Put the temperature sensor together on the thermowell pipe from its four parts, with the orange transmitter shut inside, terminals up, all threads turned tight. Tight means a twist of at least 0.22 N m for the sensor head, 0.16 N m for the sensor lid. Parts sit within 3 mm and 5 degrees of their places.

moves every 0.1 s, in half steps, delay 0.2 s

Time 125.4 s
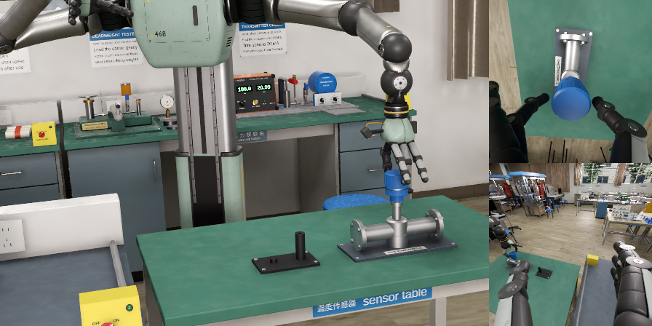C513 R408503704550528418416493446126t500425645i523574647m500574647r477574647e313518790 L590611674499600500453500588068t500544645i523398629m500458647r477397629e577517742

L497498503500434500500e496500491
L496496501500476500500
L498496501498496499500
hold
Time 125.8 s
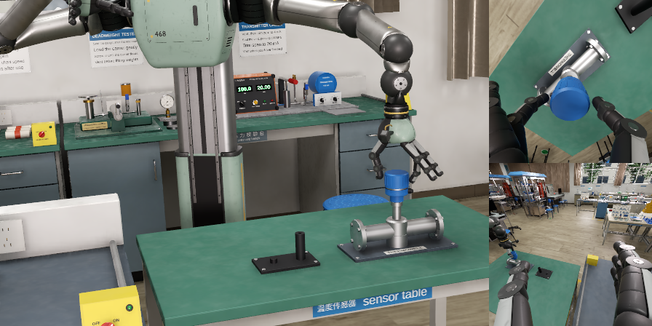C513 R408503704550528418416493446126t500425645i523574647m500574647r477574647e313519790 L590612674500600500416500554068t500544645i523398629m500458647r477397629e576518741

hold
L499496504500496500500t500498500m500502500
L499496504500494500500t500495500m500505500
L499498504500496500500
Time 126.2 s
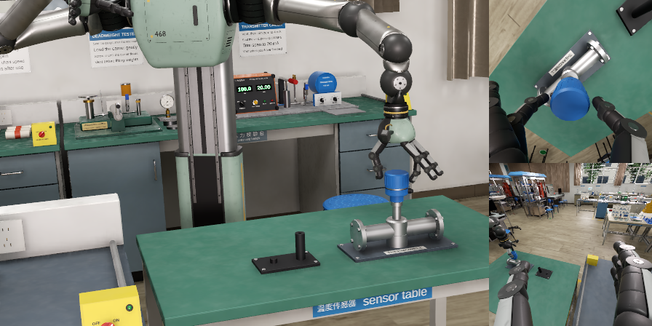C513 R408503704550528418416493446126t500425645i523574647m500574647r477574647e313519790 L590611674500600500415500553068t500544645i523398629m500458647r477397629e577517742

L497498503500498500500t500495500m500505500
Lt500495500m500505500
Lt500495500m500505500
Lt500495500m500500499
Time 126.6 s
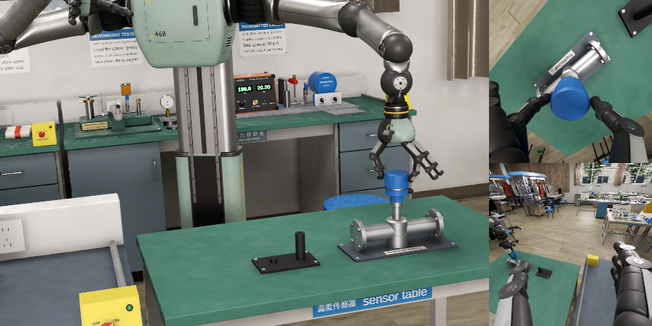C513 R408503704550528418416493446126t500425645i523574647m500574647r477574647e313519790 L590611674500600500414500551059t500539645i523398629m500463647r477397629e576517742

L497496503500504500500t500499500m500501500
L497496503500520500500t500495499i500502502m500510498r500502502
L499498502500542500500t500489498i500505504m500520496r500506505
L499498502500572500500t500485497i500506505m500526494
L497496503500596500500i500506505r500506505
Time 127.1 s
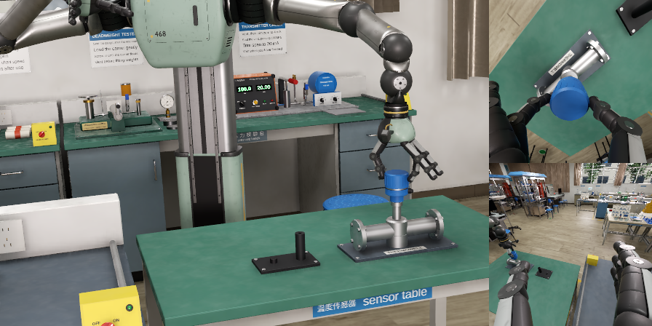C513 R408503704550528418416493446126t500425645i523574647m500574647r477574647e313519790 L590611674500600500419500559055t500536645i523398630m500464647r477398630e576517741

L497496503498606499500t500483496i500506505m500524494r500506505
L499496502498608501500i500507505r500506505
L499496502499606502500i500507504r500507505
L499496502498608499500i500507504
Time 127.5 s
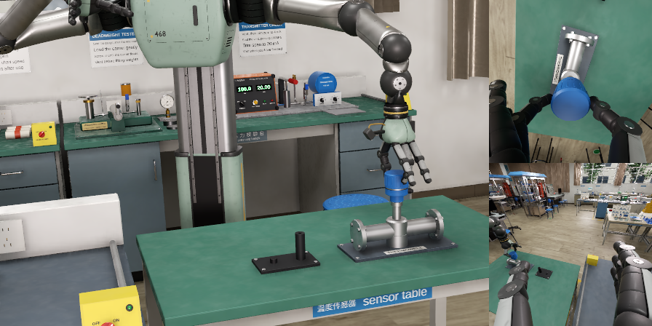C513 R408503704550528418416493446126t500425645i523574647m500574647r477574647e313519790 L590611674500600500468500595053t500536645i523404635m500466646r477404635e576516742

L498496499498606499500i500507504
L498496499498606499500i500507504r500502501
L498496499498606499500i500507504r500502501e498486491
L498496499498608499500i500506503r500503501
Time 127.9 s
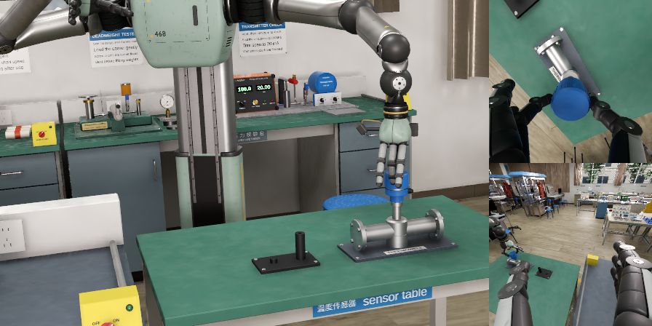C513 R408503704550528418416493446126t500425645i523574647m500574647r477574647e313519790 L590612674500600500546500589052t500536645i523413640m500466646r477411640e577515741

L498496499499606502500i500505503r500503502
L498494499499608502500r500504502
L499496498498608501500i500502501r500505502
L496496499498608501500r500502501
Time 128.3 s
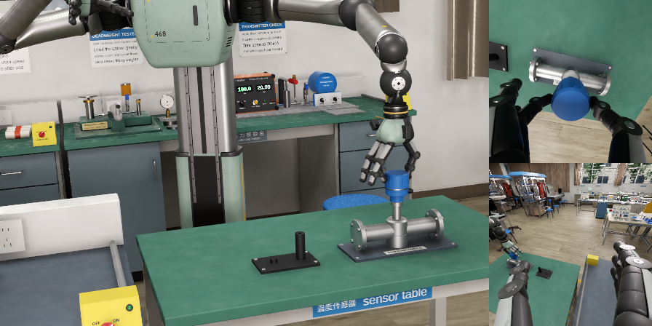C513 R408503704550528418416493446126t500425645i523574647m500574647r477574647e313519790 L590612675500600501598500520052t500536645i523421645m500466646r477414642e577512741

L496494499498610499500r500503501
L496494499498608499500r500504502
L494494498499608502500
L494494498499604502500
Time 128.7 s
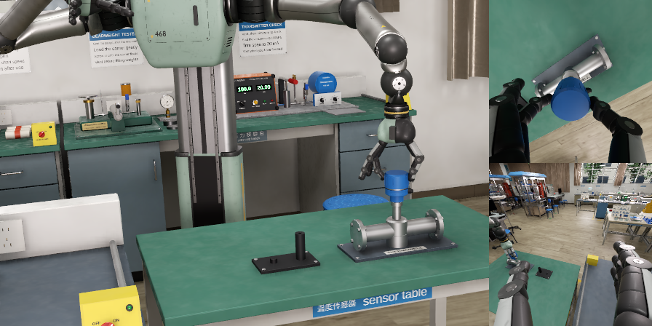C513 R408503704550528418416493446126t500425645i523574647m500574647r477574647e313519790 L590612675500600500588500452052t500536645i523422645m500466646r477418643e577511741

L494494500499606502500e492484490
L494494500498608501500
L496494501498608499500
L496494501500606500500
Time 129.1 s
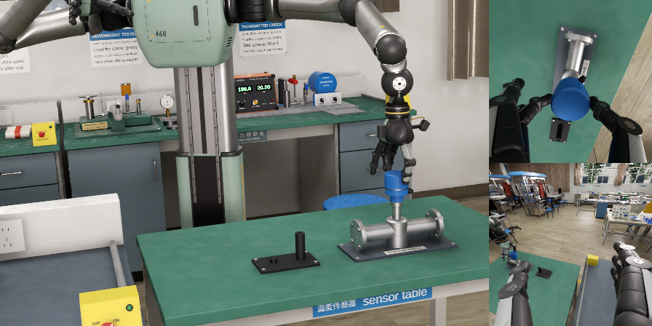C513 R408503704550529418416493446126t500425645i523574647m500574647r477574647e313519790 L590612674500600500526500404052t500536645i523422645m500466646r477422645e577509740

L495494503500606500500
L495494503500606500500
L497494503500606500500
L497492503500600500500
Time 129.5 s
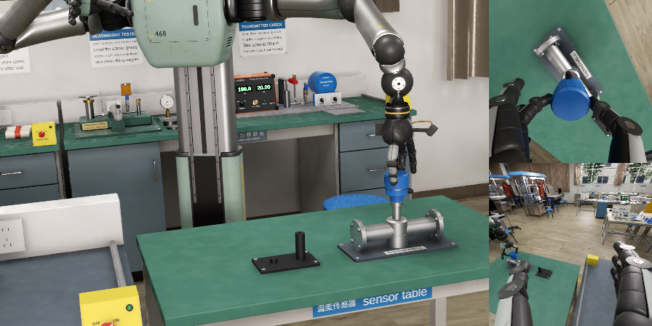C513 R408503704550529418416493446126t500425645i523574647m500574647r477574647e313518790 L590612674500600500448500414053t500536645i523422645m500466646r477422645e576507740

L497494503500564500500
L499494504500522500500
hold
hold
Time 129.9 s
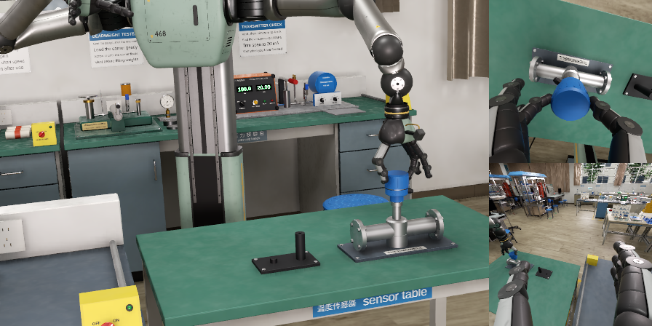C513 R408503704550529418416493446126t500425645i523574647m500574647r477574647e313518790 L590612674500600500406500465052t500536645i523422645m500466646r477422645e576505739

L498492506500504500500t500487498m500518496
L498492506500506500500t500496499m500506499
L498494506500504500500t500501500m500499500
L498494506500498500500
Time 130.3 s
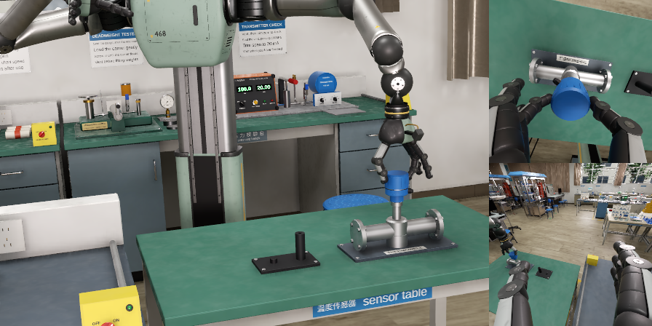C513 R408503704550529418416493446126t500425645i523574647m500574647r477574647e313518790 L590612674500600500406500467053t500536645i523422645m500466647r477422645e576505739

L498494506500474500500m500499500
L497496503500444500500t500500499m500499500
L498498501500414500500t500502500m500497500
L498498501500396500500t500506500i500492496m500494500r500492496
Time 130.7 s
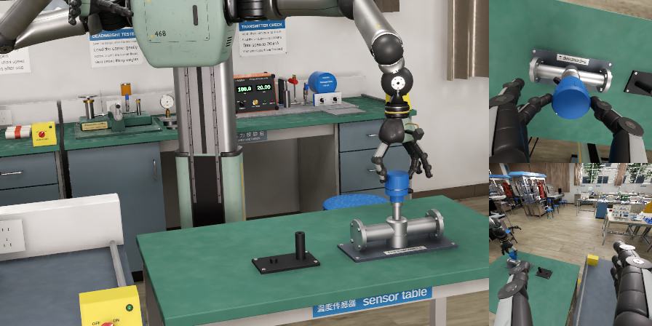C513 R408503704550528418416493446126t500425645i523574647m500574647r477574647e313518790 L590612674500600500408500461057t500538645i523422645m500464647r477422645e576505739

L499498504500388500500t500513501i500475484m500502500r500475484
L497498503500384500500t500505500i500479487m500507499r500479486e499506498
L497498503501386498500t500496500i500492495m500516497r500492495
L496496501501384498500t500505500i500494495m500495500r500494495
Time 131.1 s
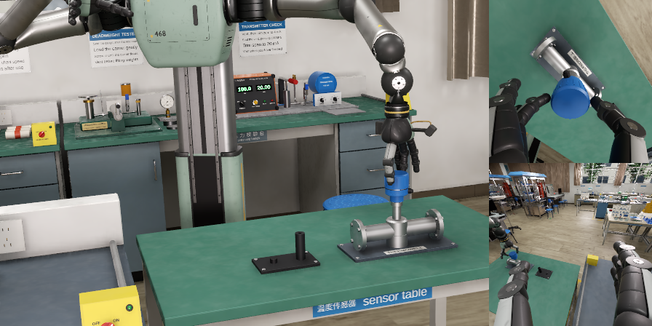C513 R408503704550529418416493446126t500425645i523574647m500574647r477574647e313518790 L590612674499600500466500406066t500545645i523407637m500462647r477407637e576508740

L496496501500386500500t500503500
L494498500500384500500t500500499
L498498501500384500500t500496499
L498498501500388500500t500496500r500499499
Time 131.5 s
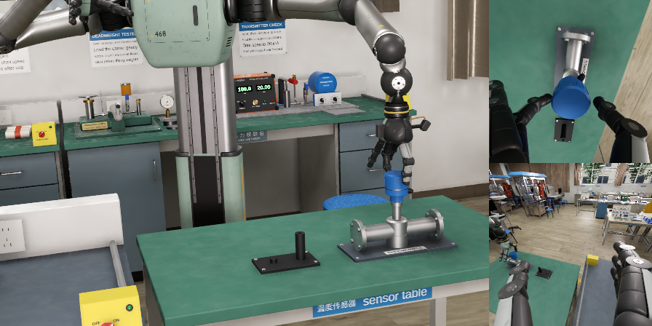C513 R408503704550528418416493446126t500425645i523574647m500574647r477574647e313519790 L590612674500600500539500408068t500547645i523400631m500462646r477400631e576509740

L499498504500384500500m500499500
L497498503501384498500e495504495
L499496504501386498500
L496496501500386500500
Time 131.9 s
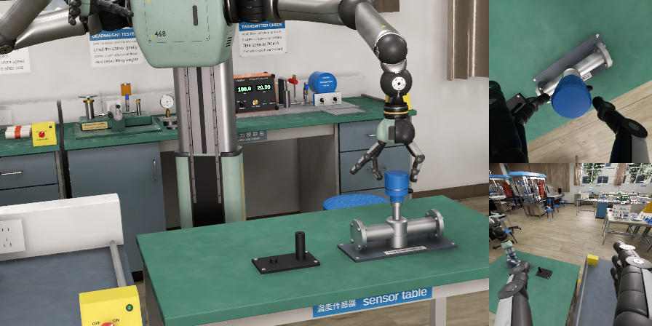C513 R408503704550528418416493446126t500425645i523574647m500574647r477574647e313519790 L589612674499600500596501471067t500544645i523398629m500459647r477398629e577512741

L499498504500386500500
L499498502500384500500
L499498504500386500500
L497498503500388500500
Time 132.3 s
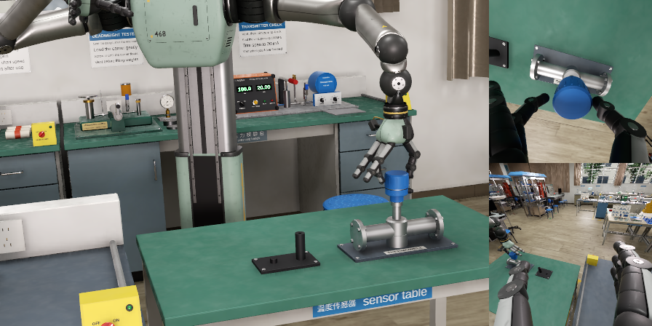C513 R408503704550528418416493446126t500425645i523574647m500574647r477574647e313519790 L589612674500600500585500553067t500543645i523398629m500459647r477398629e577513741

L498498501500386500500
L499498502500388500500
L499498504500388500500e497504495
L497496503500386500500
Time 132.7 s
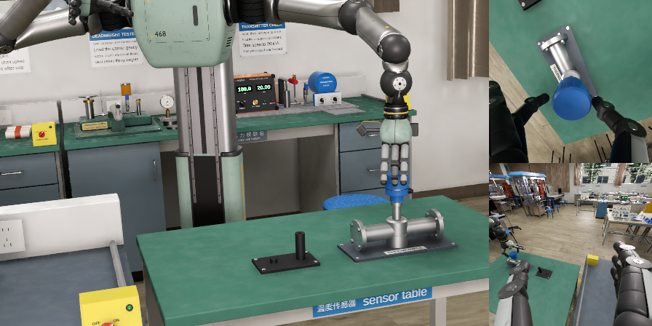C513 R408503704550528418416493446126t500425645i523574647m500574647r477574647e313519790 L590612674500600500514500599067t500543645i523398629m500459647r477398629e576516741

L497496503500386500500
L499498504500396500500
L499498504500436500500
L497498503500478500500
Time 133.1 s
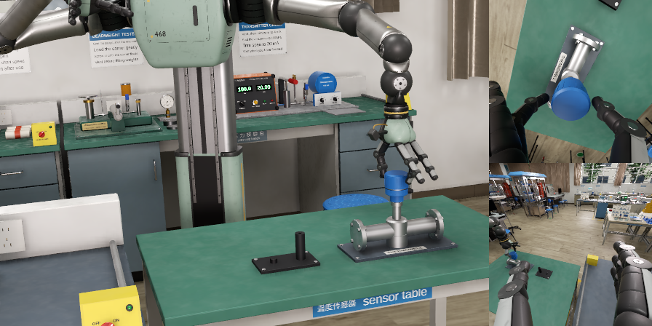C513 R408503704550528418416493446126t500425645i523574647m500574647r477574647e313519790 L590612674500600500434500575067t500543645i523398629m500459647r477398629e576517742

hold
hold
L499496502500496500500t500499500m500502500
L499496502500492500500t500495500m500505500
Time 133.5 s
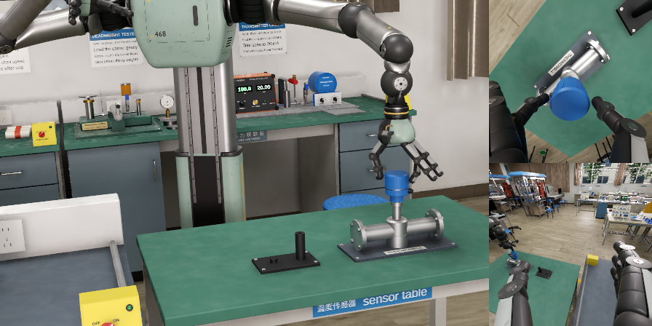C513 R408503704550528418416493446126t500425645i523574647m500574647r477574647e313519790 L590612674499600500416500554067t500543645i523398629m500459647r477398629e576518742

hold
Lt500495500m500505500
Lt500495500m500505500
Lt500495500m500505500
